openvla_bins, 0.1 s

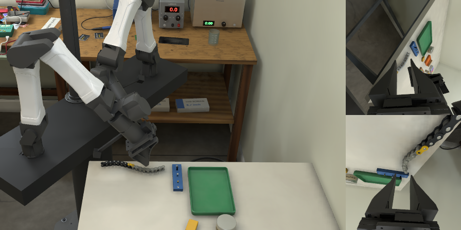R -88 142 1368, 59 61 53, -12 -58 81, 30. L -101 12 1470, 53 85 -2, 64 -41 -65, 30. Camera 1000, 5 -80 -60

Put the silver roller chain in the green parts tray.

128 128 128 128 128 128 103 128 128 128 128 128 128 102
